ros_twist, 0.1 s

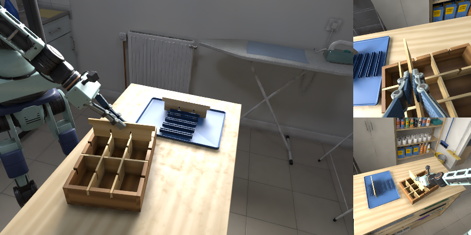R 516 172 171, 50 49 -71, 70 -72 -1, 5. Base. Camera 1133 -161 699, -59 56 -59, 65 76 7

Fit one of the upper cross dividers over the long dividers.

twist: {linear: {x: 0.004, y: -0.033, z: -0.046}, angular: {x: 0.00, y: 0.00, z: 0.00}}
gripper: {position: 0.000}
cmd_vel: {linear: {x: 0.000, y: 0.000}, angular: {z: 0.00}}
